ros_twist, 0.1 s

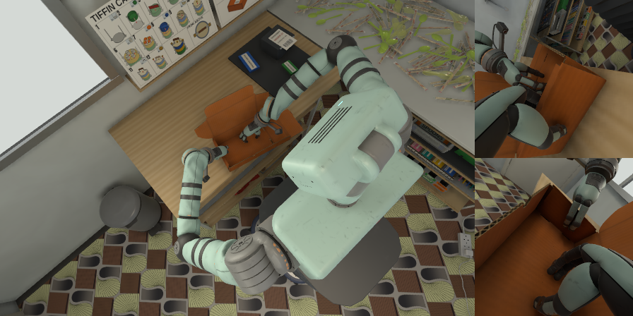R 430 -75 775, 0 0 -100, 43 91 0, 35, tips 12 15 104, 18 62 105, 3 63 105. L 462 73 794, 34 -8 -94, 22 97 0, 4, tips 14 -34 103, 18 -50 103, 4 -51 103. Base. Camera 67 208 1764, 32 -17 -93, -66 -75 -9

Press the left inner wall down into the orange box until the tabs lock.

right_twist: {linear: {x: -0.004, y: 0.000, z: 0.002}, angular: {x: 0.00, y: 0.00, z: 0.00}}
right_gripper: {position: 0.051}
right_thumb: {thumb_x: 0.000, thumb_y: 0.000, thumb_z: 0.000}
right_index: {index_x: 0.000, index_y: 0.000, index_z: 0.000}
right_middle: {middle_x: 0.000, middle_y: 0.000, middle_z: 0.000}
left_twist: {linear: {x: 0.003, y: 0.003, z: -0.034}, angular: {x: -0.49, y: -0.30, z: -0.21}}
left_gripper: {position: 0.000}
left_thumb: {thumb_x: -0.005, thumb_y: 0.025, thumb_z: 0.020}
left_index: {index_x: -0.001, index_y: -0.020, index_z: 0.006}
left_middle: {middle_x: 0.000, middle_y: -0.010, middle_z: 0.005}
cmd_vel: {linear: {x: 0.000, y: 0.000}, angular: {z: 0.00}}
